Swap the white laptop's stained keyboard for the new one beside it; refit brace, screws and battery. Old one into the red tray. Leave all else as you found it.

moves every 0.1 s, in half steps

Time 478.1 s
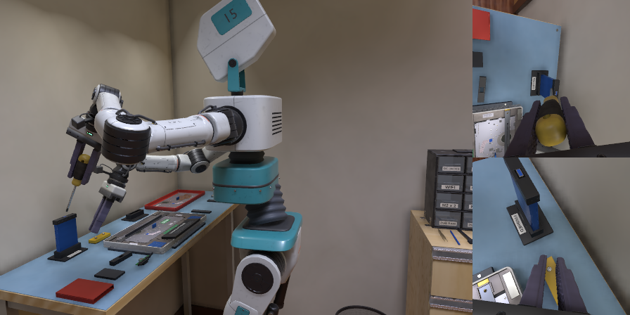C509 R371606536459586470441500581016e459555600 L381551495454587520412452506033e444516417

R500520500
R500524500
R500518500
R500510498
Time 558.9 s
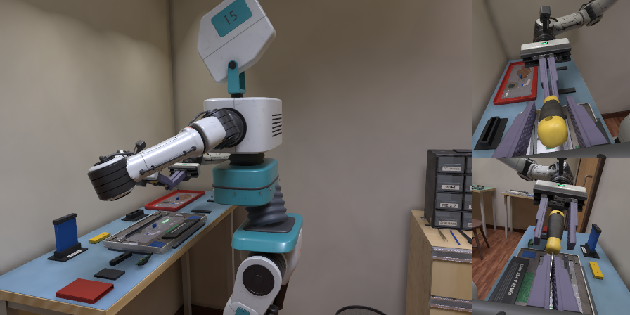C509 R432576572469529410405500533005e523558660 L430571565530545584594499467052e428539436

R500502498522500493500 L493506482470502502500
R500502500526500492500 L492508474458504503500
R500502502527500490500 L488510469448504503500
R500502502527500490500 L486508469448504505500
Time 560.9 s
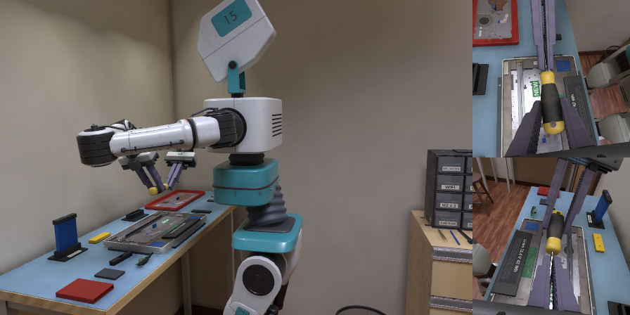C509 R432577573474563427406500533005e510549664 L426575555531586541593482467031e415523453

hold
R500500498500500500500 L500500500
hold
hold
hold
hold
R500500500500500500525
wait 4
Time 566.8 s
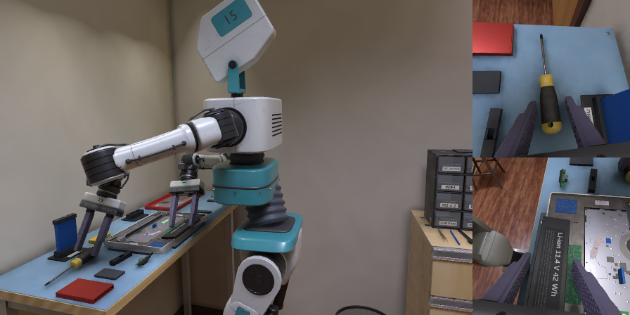C509 R447608546490581443406512533068e492563648 L382607495473587459405482525059e418534450

R502504500500500500460 L500438502498506500540e496468492
R500500500500500502460 L502446504496520498520
R500500500500500500490 L502462508496534498500
R500500500500500500490 L505474512496546500500
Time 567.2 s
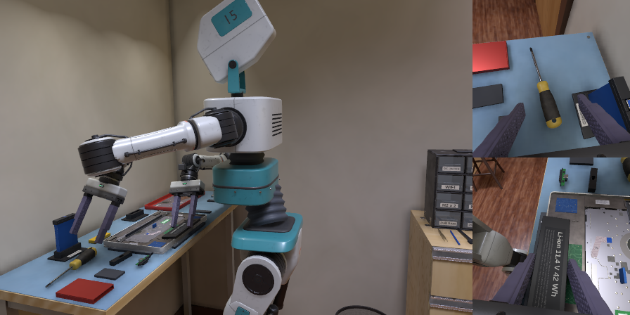C509 R448608546490581443406512533055e493563648 L382596496466587464411483543089e418528448

R500500500500500500490 L505476514494558500500
L507476518492566498500
L509476519492570498500
L509474521492574498500e525472454
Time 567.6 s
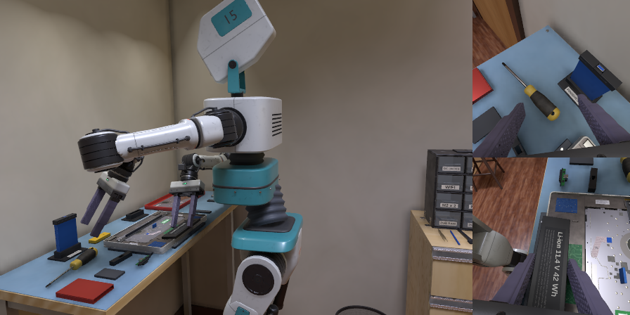C509 R448608546490581443406512533055e493563648 L384591500453585478439486578089e422524440

L511474521492574498500
L511472523494574500500
L513474523494574502500
L513474523494574504500
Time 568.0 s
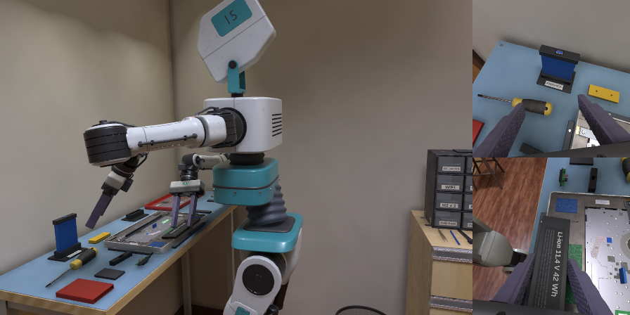C509 R448608546490581443406512533055e493563648 L387585505446584506499492600089e430520428

L513472523494574506500
L517472523496574506500
L517474523496574504500
L517476521496568506500
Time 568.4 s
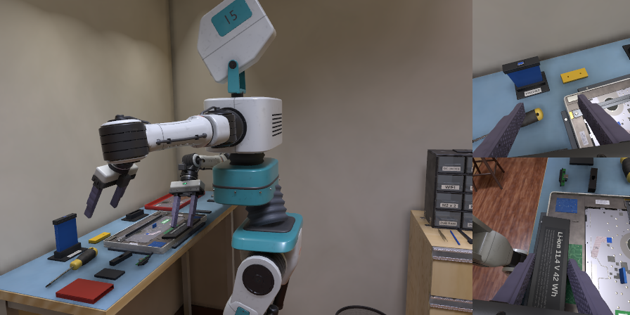C509 R448608546490581443406512533055e493563648 L391578510454583532552496585089e442517418

L515478517496560506500
L513484513498548504500
L511486511498538502500
L506490508498528502500
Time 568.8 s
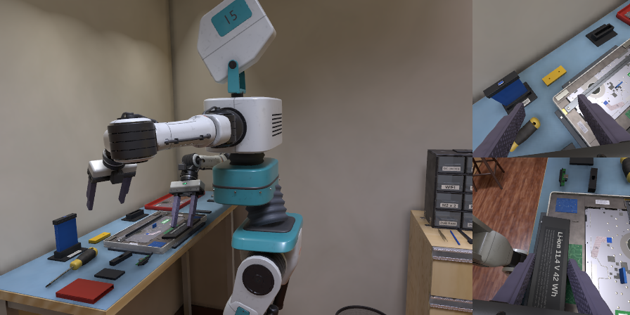C509 R448608546490581443406512533055e493563648 L393575513465582545578499563089e448516414

L504496504498516502500
L502500502500508500500
L500500500500502500500
hold
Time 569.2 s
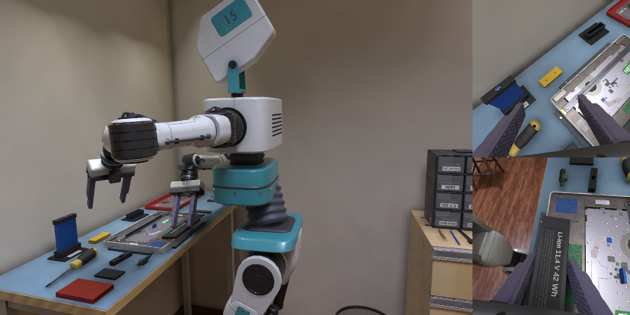C509 R448608546490581443406512533055e493563648 L394574514466582547581500558089e448516414

L502500500
hold
hold
R498500500
hold
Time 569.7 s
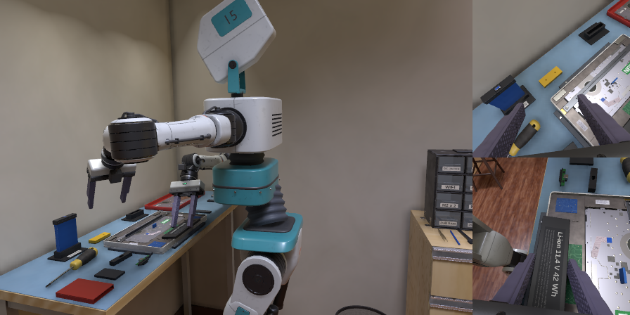C509 R448608546490581443406512533055e493563648 L394574514466582547581500559089e448516414

R498498500
hold
hold
hold
R496488502500500502500
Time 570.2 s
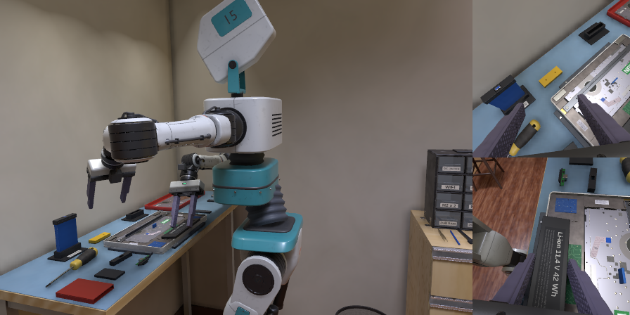C509 R447608546490581443406511533055e493563648 L394574514466582547581500559089e448516414

R488478505502500504500
R469482512505500512500
R453490515505500516500
R463504512503500512500
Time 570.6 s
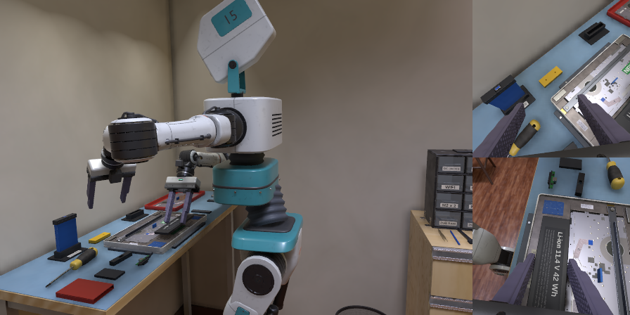C509 R440605549483582445406502533055e490561648 L394574514466582547581500559089e448516414

R480514507500500508500
hold
hold
R500500500
hold
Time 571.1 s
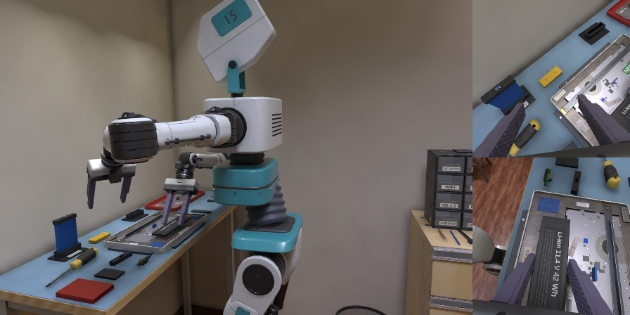C509 R438607549481582446406500533055e491561649 L394574514466582547581500559089e448516414

hold
R502506500
R502512500
R502516500
